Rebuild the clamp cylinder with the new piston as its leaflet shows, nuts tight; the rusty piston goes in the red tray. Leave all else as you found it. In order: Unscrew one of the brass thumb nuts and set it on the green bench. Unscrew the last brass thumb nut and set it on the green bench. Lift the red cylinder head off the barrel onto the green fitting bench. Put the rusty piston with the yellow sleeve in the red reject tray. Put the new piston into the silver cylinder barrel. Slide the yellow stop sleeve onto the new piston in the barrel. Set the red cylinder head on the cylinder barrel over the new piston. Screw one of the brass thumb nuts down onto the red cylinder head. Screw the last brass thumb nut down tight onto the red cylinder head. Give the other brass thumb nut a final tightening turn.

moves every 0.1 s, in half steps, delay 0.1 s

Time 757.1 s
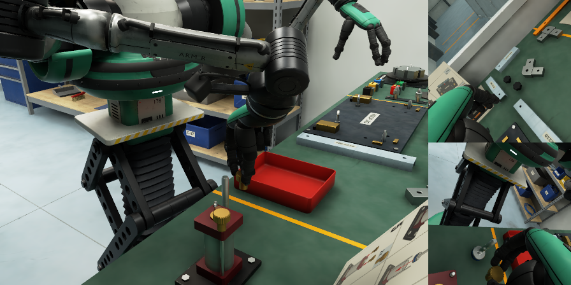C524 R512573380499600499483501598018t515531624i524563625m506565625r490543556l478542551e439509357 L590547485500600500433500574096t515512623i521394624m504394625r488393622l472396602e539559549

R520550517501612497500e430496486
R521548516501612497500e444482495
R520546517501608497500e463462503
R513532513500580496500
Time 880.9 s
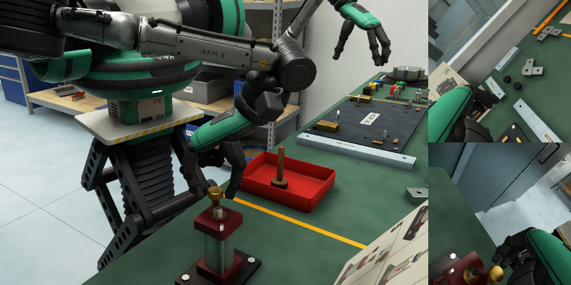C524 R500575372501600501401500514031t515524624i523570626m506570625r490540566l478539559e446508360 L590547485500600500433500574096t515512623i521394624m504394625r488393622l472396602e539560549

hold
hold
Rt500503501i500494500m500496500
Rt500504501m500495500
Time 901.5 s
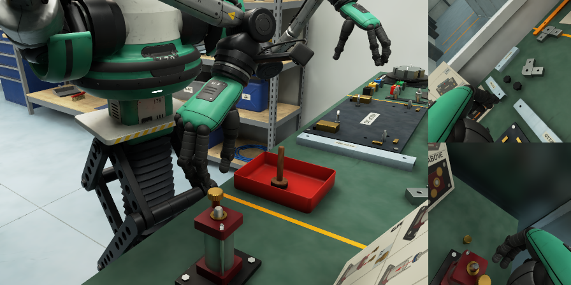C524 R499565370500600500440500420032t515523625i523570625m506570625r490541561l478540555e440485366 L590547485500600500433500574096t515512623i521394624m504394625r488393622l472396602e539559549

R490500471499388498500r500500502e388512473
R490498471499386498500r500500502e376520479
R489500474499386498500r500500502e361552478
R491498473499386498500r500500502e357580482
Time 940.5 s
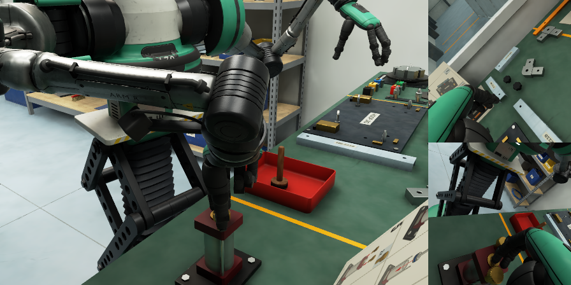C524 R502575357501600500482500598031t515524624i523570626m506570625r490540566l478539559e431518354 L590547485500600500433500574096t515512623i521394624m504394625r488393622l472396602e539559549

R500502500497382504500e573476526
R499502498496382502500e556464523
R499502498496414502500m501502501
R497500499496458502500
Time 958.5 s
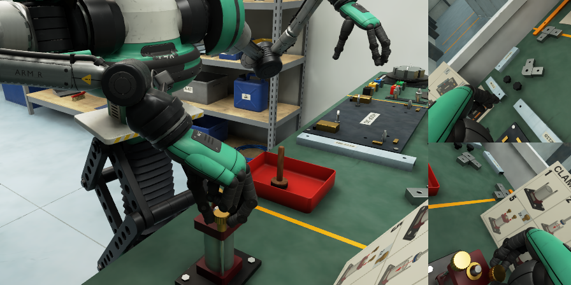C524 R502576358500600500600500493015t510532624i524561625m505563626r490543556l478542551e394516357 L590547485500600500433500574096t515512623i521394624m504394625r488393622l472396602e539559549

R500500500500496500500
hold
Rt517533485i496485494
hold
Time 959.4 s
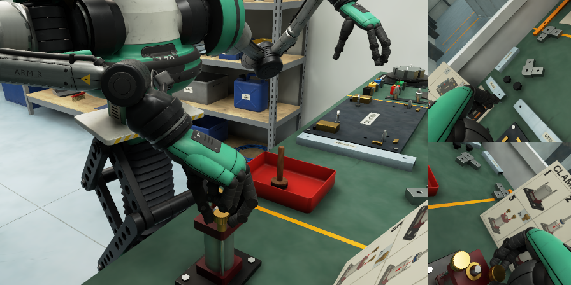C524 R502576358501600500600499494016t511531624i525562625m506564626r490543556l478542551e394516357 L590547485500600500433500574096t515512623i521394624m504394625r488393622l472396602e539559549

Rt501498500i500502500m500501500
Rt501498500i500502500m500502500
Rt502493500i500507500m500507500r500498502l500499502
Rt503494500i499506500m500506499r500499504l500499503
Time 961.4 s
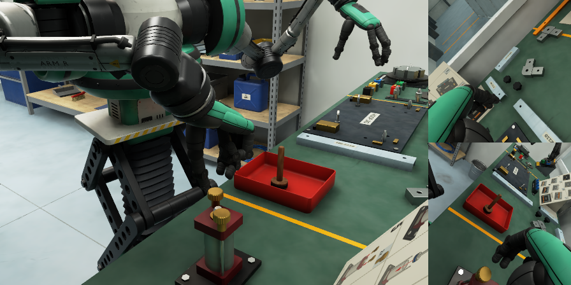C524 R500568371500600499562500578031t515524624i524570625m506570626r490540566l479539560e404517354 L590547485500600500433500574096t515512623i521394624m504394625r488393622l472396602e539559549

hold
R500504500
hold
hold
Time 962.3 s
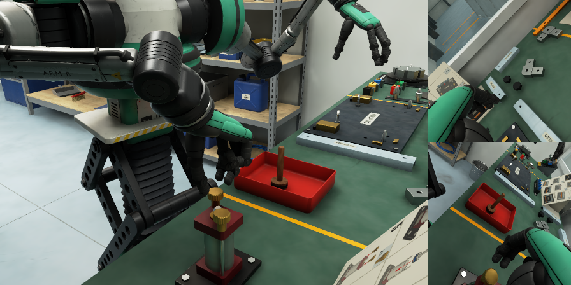C524 R500572372500600500562500578031t515524624i524570625m506570626r490540566l479539560e404518354 L590547485500600500433500574096t515512623i521394624m504394625r488393622l472396602e539559549

R500520500
R500514500501500502500
R500508500
hold
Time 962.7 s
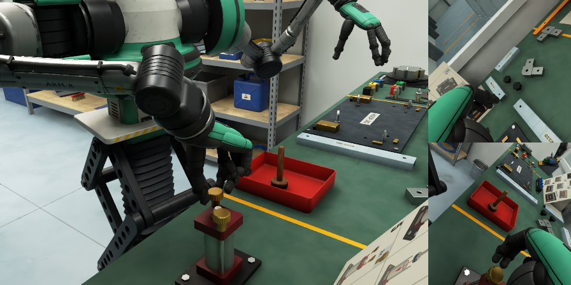C524 R500575372500600500562500578031t515524624i524570625m506570626r490540566l479539560e404519354 L590547485500600500433500574096t515512623i521394624m504394625r488393622l472396602e539559549

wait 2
R500498500t500505500i500496500m500494500
hold
Ri500496500m500494499
Rt500504500i500496500m500494499
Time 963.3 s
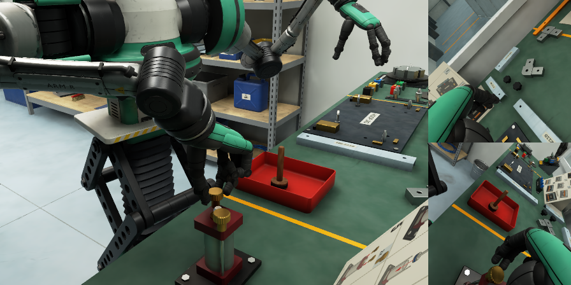C524 R500575372499600500562500578024t515527624i524567625m506566626r490540566l479539560e405519354 L590547485500600500433500574096t515512623i521394624m504394625r488393622l472396602e539559549

Rt500504500i500496500m500499500
Rt500499500i500496500
Rt500501499i500501500m500499499
Rt501513496i499495498m500492497r500500499l500500499
Rt502525492i498489497m499487495r500500497l500500497
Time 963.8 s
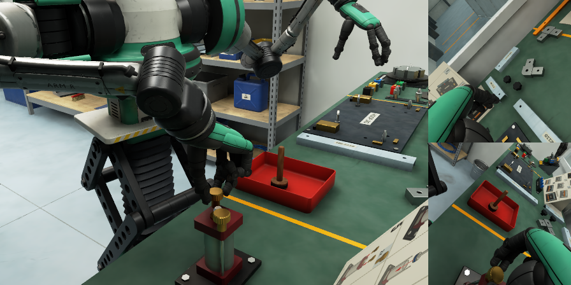C524 R500575372499600500562500578020t515528624i524563625m506564625r490540566l479539560e405519354 L590547485500600500433500574096t515512623i521394624m504394625r488393622l472396602e539559549

Rt503532487i498485495m499484493
R500498500500504500500r500500497l501500497
R500498500500514500500m499484492r500500497
R500498500500528500500m499484493l501501498
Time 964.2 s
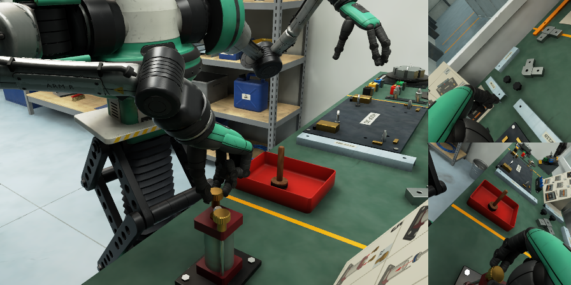C524 R500575372499600500564500577016t515531624i524561625m506563625r490540562l479539556e404519354 L590547485500600500433500574096t515512623i521394624m504394625r488393622l472396602e539559549

R500498500499540498500r500500497l500501498
R502498499499546498500
R502498499500550500500t506530487r500501497l500500498
R502498499500548500500e477486507
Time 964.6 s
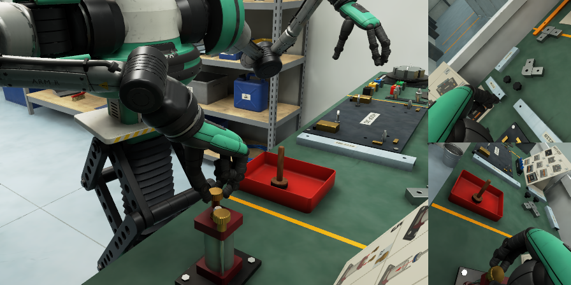C524 R500575372500600500582500557015t512531624i525561625m506563625r490540559l479540554e399519355 L589547485500600500433500574096t515512623i521394624m504394625r488393622l472396602e539559549

R502498499500544500500t508530487m500483492r500501498l500501498
R502498499500540500500
R502498499500538500500
R502498499500536500500t510531487i496487495r500501499l500501499
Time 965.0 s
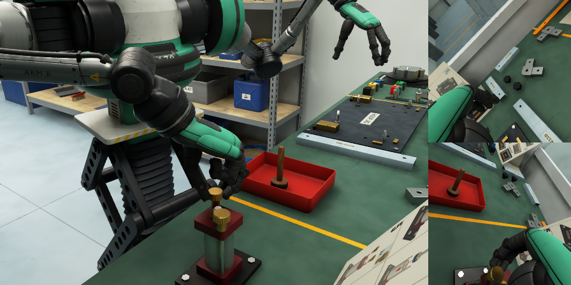C524 R500575372500600500595500530016t511531624i525560625m508563625r490541557l478541552e395517357 L590547485500600500433500574096t515512623i521394624m504394625r488393622l472396602e539559549

R502498499500536500500
R501498497500536500500
R501498497500536500500t512531487r500502499
R501498497500536500500
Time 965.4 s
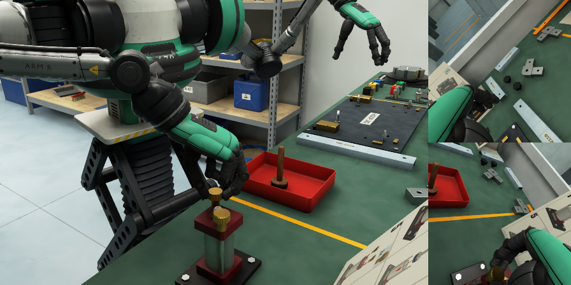C524 R500575372500600501600500506016t511531624i524560625m508563625r490542556l478542551e393517357 L590547485500600500433500574096t515512623i521394624m504394625r488393622l472396602e539559549

R501498497500538500500
R501498497498532501500
R501498497498524501500t513531487m498482492
R500498496500516500500
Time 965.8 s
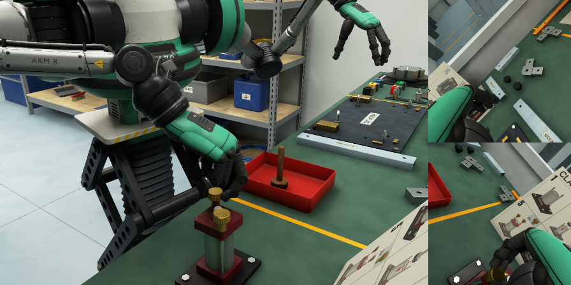C524 R500575373500600500599500484015t511531624i524560625m508564625r490543555l478542551e393517357 L590547485500600500433500574096t515512623i521394624m504394625r488393622l472396602e539559549

R500498496500514500500t515531487m497481491
R500498496500514500500e506492499
R500498496498514501500
R500498496498514501500
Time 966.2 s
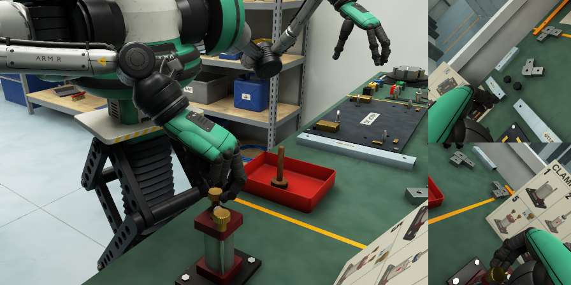C524 R500575373501600500597499475015t512531624i524560625m505563625r490543555l478542551e393517357 L590547485500600500433500574096t515512623i521394624m504394625r488393622l472396602e539559549

R500498496501514502500t515532486i497487494m501483491
R500498496501514502500
R500498496500514500500
R500500500500500500500
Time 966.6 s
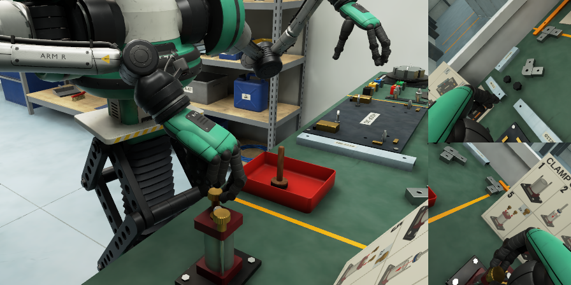C524 R500575373500600500595500468015t512531624i524560624m506563625r490543555l478542551e395516357 L590547485500600500433500574096t515512623i521394624m504394625r488393622l472396602e539559549

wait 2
Rt516532486m499482492
hold
Rt514528489i497488496m499485493
Rt505512497i499495499m500493498
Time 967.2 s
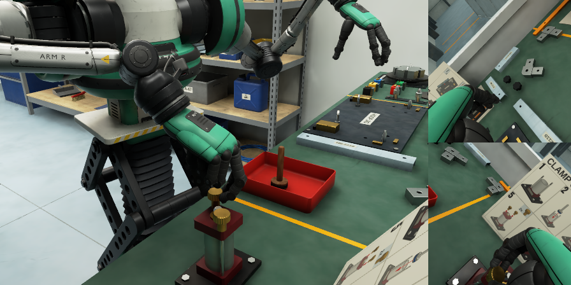C524 R500575373500600500595500469015t514531624i524560624m506563625r490543555l478542551e395516357 L590547485500600500433500574096t515512623i521394624m504394625r488393622l472396602e539559549

Rt499500500i500501500m501500500
Rt499499500m501501500
R499500498t499499500i500502500m500502500
Rt500499500i500502500
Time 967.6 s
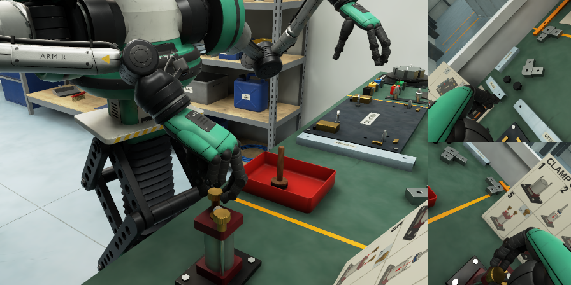C524 R500575372500600501595500469020t512528624i524562625m506565626r490543555l478542551e395516357 L590547485500600500433500574096t515512623i521394624m504394625r488393622l472396602e539559549

Rt500496500i500504500m500504500
Rt502492499i500509500m500506499r500499502l500500503
Rt502494500r500498506l501498505
Rt502497500i499504500r500498504l501497506
Rr500498506l500499503
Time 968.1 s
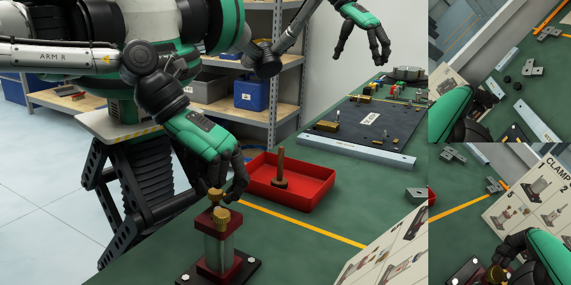C524 R500575372500600501595500469033t514522624i524570625m506571625r490542558l478541554e394516357 L590547485500600500433500574096t515512623i521394624m504394625r488393622l472396602e539559549

R500492500t501501500r500499505l500500502
R500482500l500500502
R500460500500502500500
R499436503500506500500r500500501
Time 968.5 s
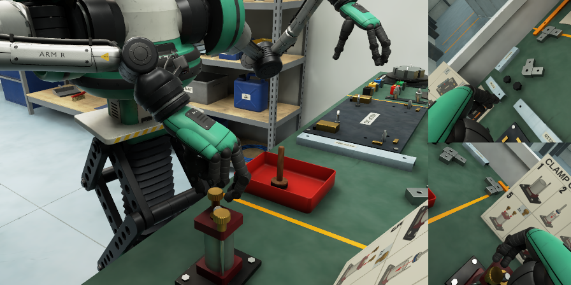C524 R500574372500600501595500469034t515522624i523571625m506572625r490540565l478540558e394516357 L590547485500600500433500574096t515512623i521394624m504394625r488393622l472396602e539559549

R501412502500522500500l501500501
R501404502500542500500e520454499
R501416502500546500500l500499501e530456498
R500440500498540501500
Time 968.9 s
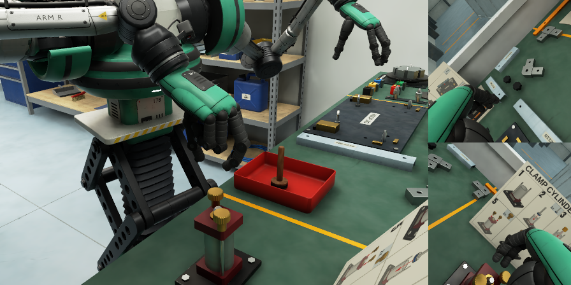C524 R500559372501600501589500455034t515522624i523571625m506572625r490540566l479540559e396510357 L589547485500600500433500574096t515512623i521394624m504394625r488393622l472396602e539559549

R500468500501526502500
R500488500
hold
hold
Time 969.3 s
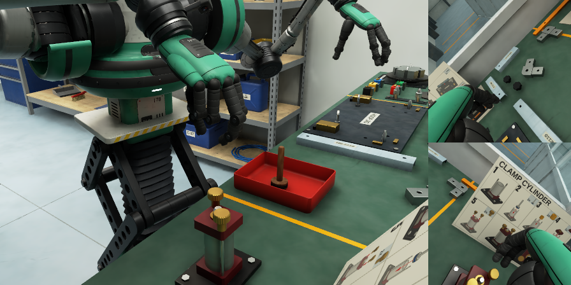C524 R500550373500600500579500438034t515522624i523571625m506572625r490540566l478539560e400506357 L590547485500600500433500574096t515512623i521394624m504394625r488393622l472396602e539559549

hold
R500500500
hold
hold
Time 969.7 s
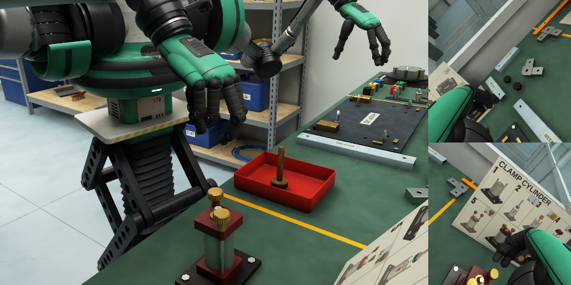C524 R500550373500600500579500438034t515522624i523571625m506572625r490540566l478539560e400506357 L590547485500600500433500574096t515512623i521394624m504394625r488393622l472396602e539559549

hold
hold
hold
hold
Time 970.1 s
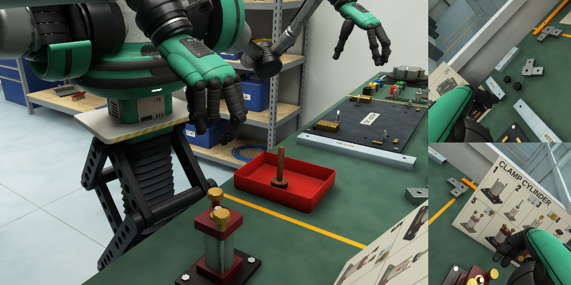C524 R500550372500600500579500438034t515522624i523571625m506572625r490540566l478539560e400506357 L590547485500600500433500574096t515512623i521394624m504394625r488393622l472396602e539559549

done
